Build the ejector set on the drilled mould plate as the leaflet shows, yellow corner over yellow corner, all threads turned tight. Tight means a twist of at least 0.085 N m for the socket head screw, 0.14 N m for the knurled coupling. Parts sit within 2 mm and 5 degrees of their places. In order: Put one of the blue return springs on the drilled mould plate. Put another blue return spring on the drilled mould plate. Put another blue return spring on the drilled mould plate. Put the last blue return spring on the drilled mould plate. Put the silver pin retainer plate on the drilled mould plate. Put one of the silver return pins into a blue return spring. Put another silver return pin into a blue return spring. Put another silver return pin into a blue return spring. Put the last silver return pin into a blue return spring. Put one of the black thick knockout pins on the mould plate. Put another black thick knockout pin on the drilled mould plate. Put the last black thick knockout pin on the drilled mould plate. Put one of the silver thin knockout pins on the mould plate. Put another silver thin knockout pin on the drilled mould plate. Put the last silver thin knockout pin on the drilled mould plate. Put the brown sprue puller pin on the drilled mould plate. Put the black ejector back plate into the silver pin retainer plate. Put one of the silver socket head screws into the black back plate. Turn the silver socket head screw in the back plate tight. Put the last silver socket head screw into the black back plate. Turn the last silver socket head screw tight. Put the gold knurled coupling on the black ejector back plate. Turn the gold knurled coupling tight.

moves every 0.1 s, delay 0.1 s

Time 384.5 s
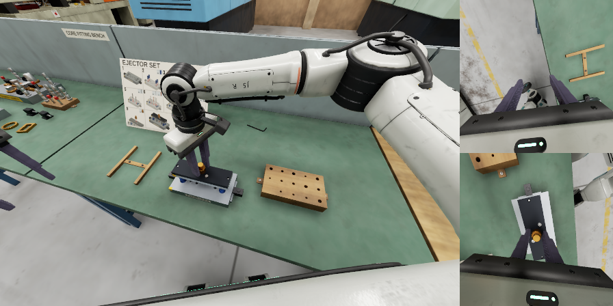C549 R477599321500600500443500418033e551522310 L381583295500600500540500592072e362534224 E493549

hold
hold
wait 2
R500500500500523500500
R500500500500547500500e497494499
R500500500499554500500
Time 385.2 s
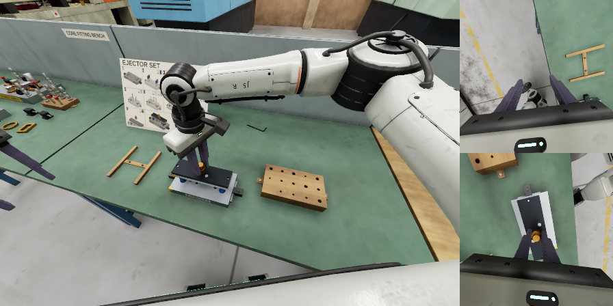C549 R477599321500600500425500434025e550521309 L381583295500600500540500592072e362534224 E493549

R500500500499555500500
R500500500500555500500e499492498
R500500500500555500500
R500500500500555501500
R500500500500556501500
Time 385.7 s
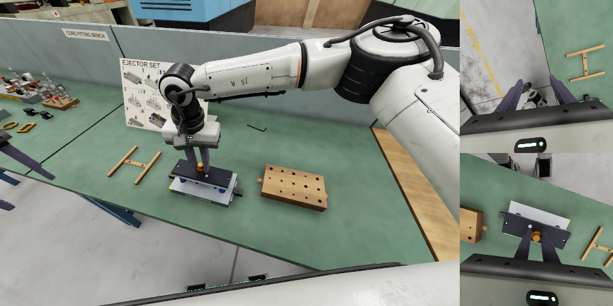C549 R477599321500600500406500533025e550518309 L381583295500600500540500592072e362534224 E493549

R500500500500556501500e499491498
R500500500500555501500
R500500500500555501500
R501500500500555501500
R501500500500555500500e497489496
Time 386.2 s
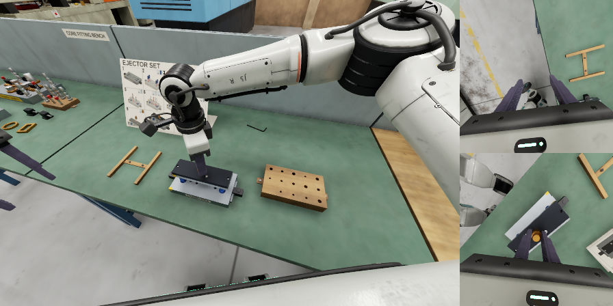C549 R477599321500600500483500598025e549514307 L381583295500600500540500592072e362534224 E493549

R501500500500555500500
R501500500500555500500
R501500500500555500500
R501500500500555500500e495488495
R500500500500555500500
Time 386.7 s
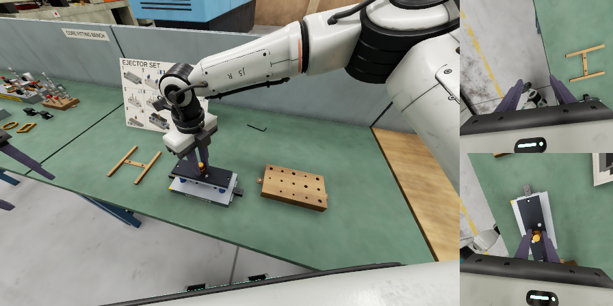C549 R477599321500600500577500564025e546507305 L381583295500600500540500592072e362534224 E493549

R500500500500556500500
R500500500500556501500
R500500499500555501500
R500500499500555500500e492486491
R500500500500555501500
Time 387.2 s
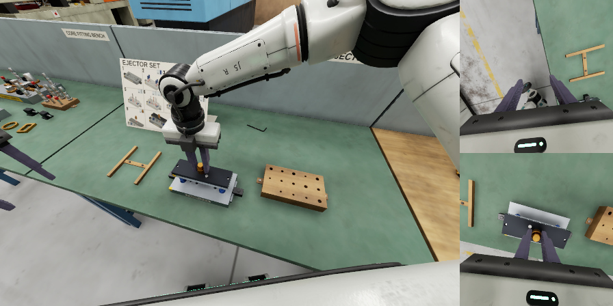C549 R477599321500600500593500464025e542501301 L381583295500600500540500592072e362534224 E493549

R500500500500555501500
R500500500500555500500
R500500500500551500510
R500500500500532500508
hold
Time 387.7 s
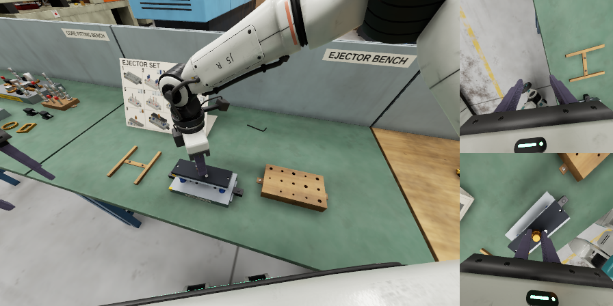C549 R477599321500600500522500402025e538495297 L381583295500600500540500592072e362534224 E493549

hold
R500500500
hold
hold
hold
hold
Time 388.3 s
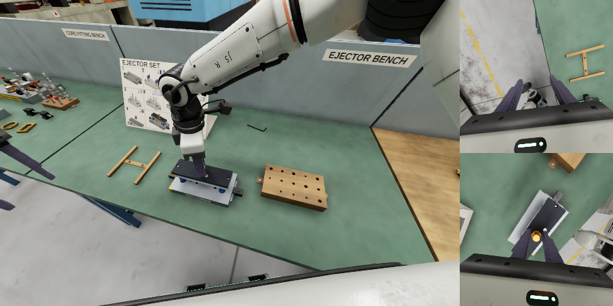C549 R477599321500600500518500402033e538495297 L381583295500600500540500592072e362534224 E493549

R500500500500477500500
R500500500500453500500
R500500500500445500500
R500500500500445500500
R500500500500445500500
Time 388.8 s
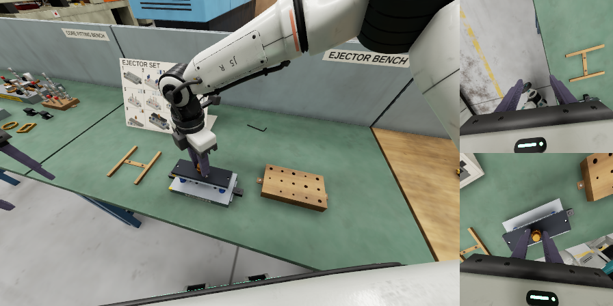C549 R477599321500600500582500442033e542501301 L381583295500600500540500592072e362534224 E493549

R500500500500445500500e507509506
R500500500500445500500
R500500500500445500500
R500501500500444500500
R500500500500444500500
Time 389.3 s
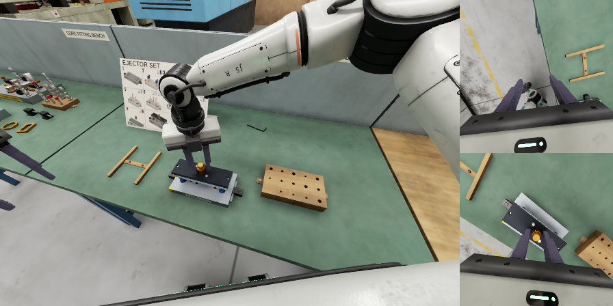C549 R477600321500600500590500543033e546507305 L381583295500600500540500592072e362534224 E493549

R500500500500445500500
R500500500500445500500
R500500500500445500500e504508503
R500500500500445500500
R500500500500445500500
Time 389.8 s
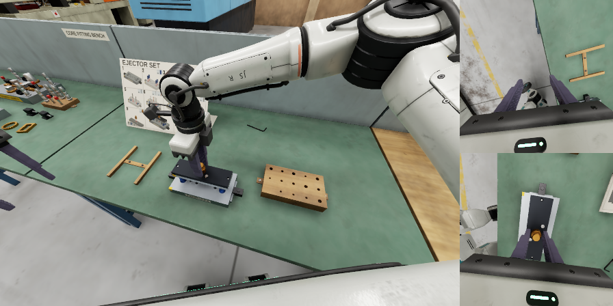C549 R477599321500600500506500600033e548513307 L381583295500600500540500592072e362534224 E493549

R500501500500445500500
R500500500500444500500
R500500500500444500500e502506502
R500500500500445500500
R500500500500445500500
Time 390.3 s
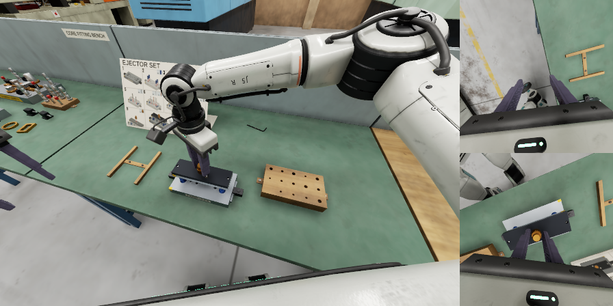C549 R477600321500600500416500554033e550518309 L381583295500600500540500592072e362534224 E493549

R500500500500445500500
R500500500500445500500
R500500500501444500500
R500500500501444500500e499504501
R500501500500445499500
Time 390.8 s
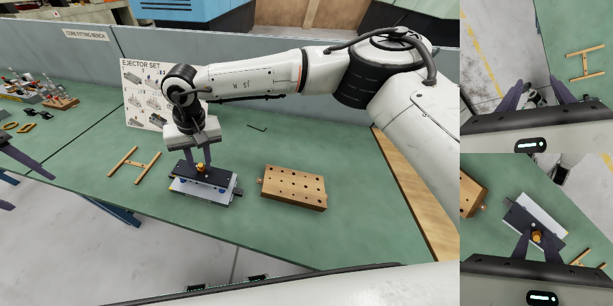C549 R477600321500600500412500453033e551522309 L381583295500600500540500592072e362534224 E493549

R500500500500449499467
R500500500500468500500
R500500500500489500500
hold
hold
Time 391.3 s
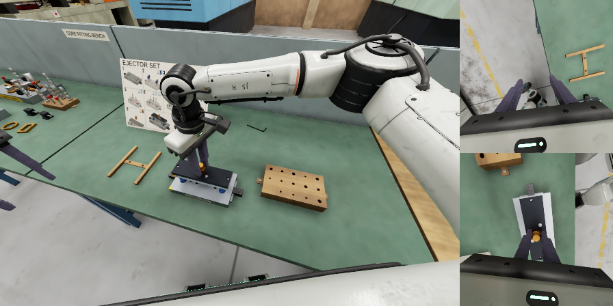C549 R477600321500600500445500416025e550523310 L381583295500600500540500592072e362534224 E493549

hold
R500500500500524500500
R500500500500547500500
R500500500500555500500e499491498
R500500500500555500500
R500500500500555500500
